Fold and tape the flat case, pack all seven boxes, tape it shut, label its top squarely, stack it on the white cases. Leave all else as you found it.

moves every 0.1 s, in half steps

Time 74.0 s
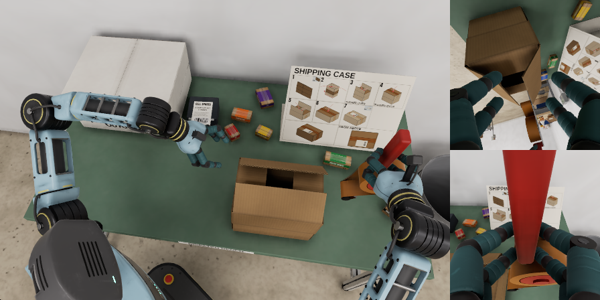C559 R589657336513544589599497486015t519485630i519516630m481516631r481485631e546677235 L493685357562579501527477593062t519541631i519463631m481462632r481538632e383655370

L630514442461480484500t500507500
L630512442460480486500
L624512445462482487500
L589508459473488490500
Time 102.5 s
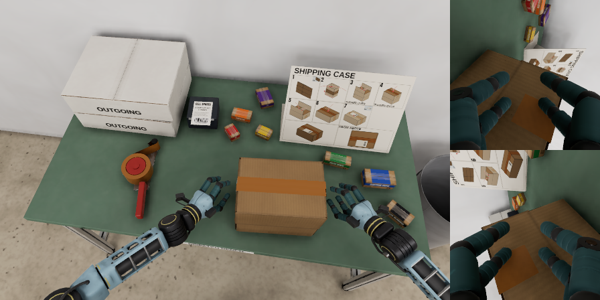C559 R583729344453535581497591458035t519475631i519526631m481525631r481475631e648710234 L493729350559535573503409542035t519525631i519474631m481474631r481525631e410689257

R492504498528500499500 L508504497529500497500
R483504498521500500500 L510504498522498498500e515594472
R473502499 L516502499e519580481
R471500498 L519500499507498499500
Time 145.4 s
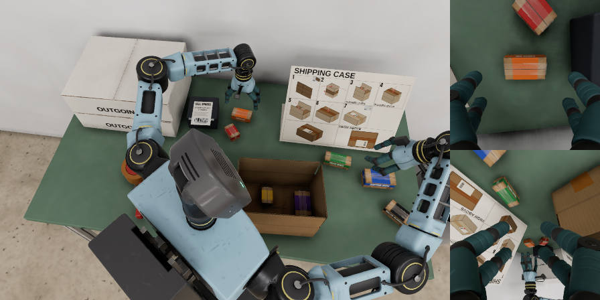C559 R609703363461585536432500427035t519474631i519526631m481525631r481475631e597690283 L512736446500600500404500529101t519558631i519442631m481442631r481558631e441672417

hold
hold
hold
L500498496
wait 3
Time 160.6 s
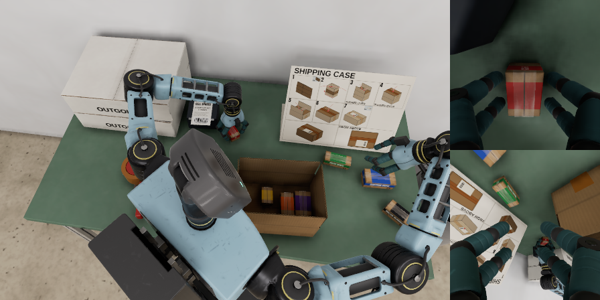C559 R609703363461585536432500427035t519474631i519526631m481525631r481475631e597689283 L502757424500600500587500550044t519529631i519469632m481469632r481531632e428684415

Lt500499500i500502499m500503499r500498499
Lt500491498i500514496m500514496r500486496
Lt500481493i500529488m500529488r500471488
Lt500471488i500541479m500541479r500459479
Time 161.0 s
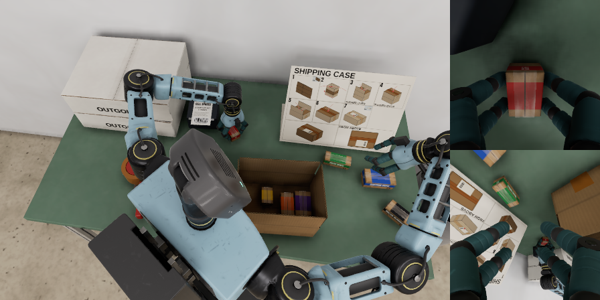C559 R609703363461585536432500427035t519474631i519526631m481525631r481475631e597689283 L502757424500600500587500550034t519525631i519474630m481474631r481525630e428684415

hold
hold
Lt500474489
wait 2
L501444498
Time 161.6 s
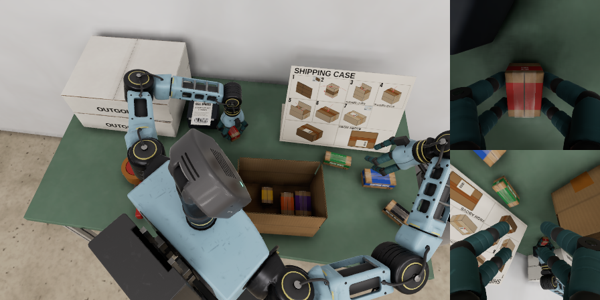C559 R609703363461585536432500427035t519474631i519526631m481525631r481475631e597689283 L502757424500600500587500550033t519524630i519475630m481475630r481524630e428684415

L501390498500504500500
L498348499500524500500
L499332497500548500500
L498326499500570500500
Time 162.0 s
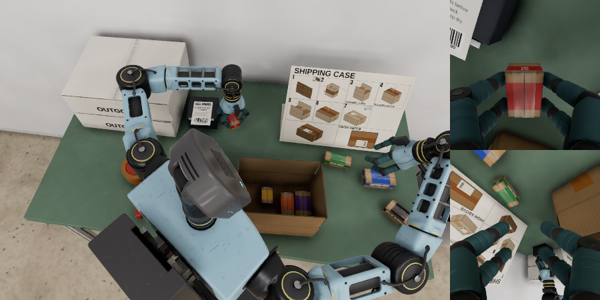C559 R609703363461585536432500427035t519474631i519526631m481525631r481475631e597689283 L502734424501600501593499536033t519524630i519475630m481475631r481524630e426679415

L499326493499586502500e513448500
L502334474499594502500
L508348446499598502500
L516386405499600502500
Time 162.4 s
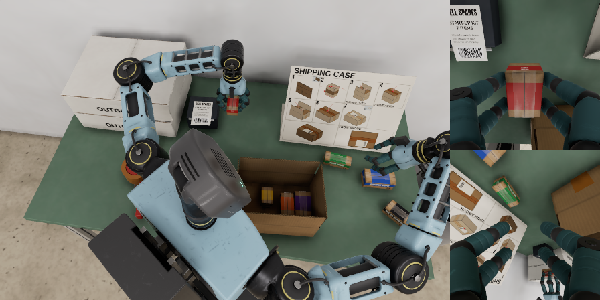C559 R609703363461585536432500427035t519474631i519526631m481525631r481475631e597689283 L503708419501600500599499485033t519524630i519475630m481475631r481524630e427671415

L523428370499602502500
L528464345499602502500
L530486332500600500500
L530496328500600500500e579478505
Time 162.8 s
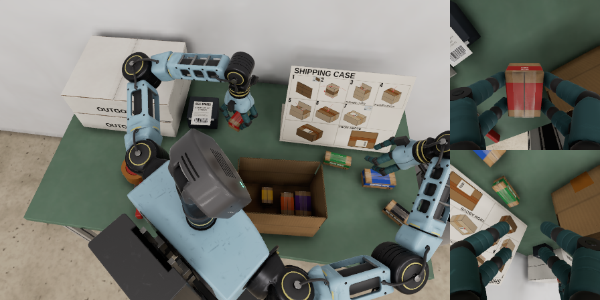C559 R609703363461585536432500427035t519474631i519526631m481525631r481475631e597689283 L508702395500600501576500435033t519524630i519475630m481475631r481524630e435667416

L530502328497600501500e595474500
L530502328497600501500e610470493
L528502327497600501500
L528502327497600501500
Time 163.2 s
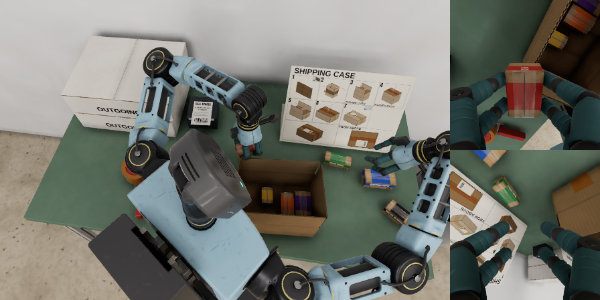C559 R609703363461585536432500427035t519474631i519526631m481525631r481475631e597689283 L513702368500600501530501405033t519524630i519475630m481475631r481524630e452662415

L526502335497596501500
L519502379497570501500
L510502430
L502500471
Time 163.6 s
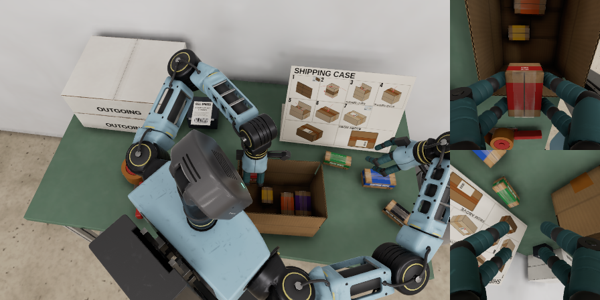C559 R610703363461585536432500427035t519474631i519526631m481525631r481475631e597689283 L516703350499600501494501400033t519524630i519475630m481475631r481524630e470659410

L497500492496506498500
hold
hold
hold
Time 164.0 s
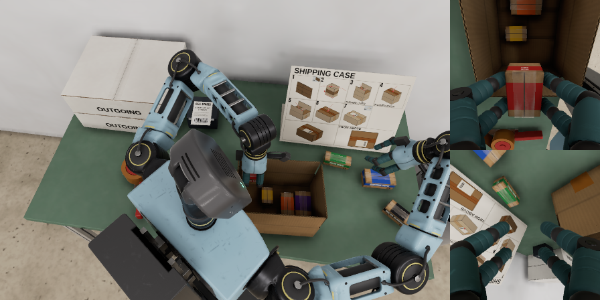C559 R609703363461585536432500427035t519474631i519526631m481525631r481475631e597689283 L516703350500600500493500400033t519524630i519475630m481475631r481524630e471659410

L496544498
L496588498
L496624498
L496636498
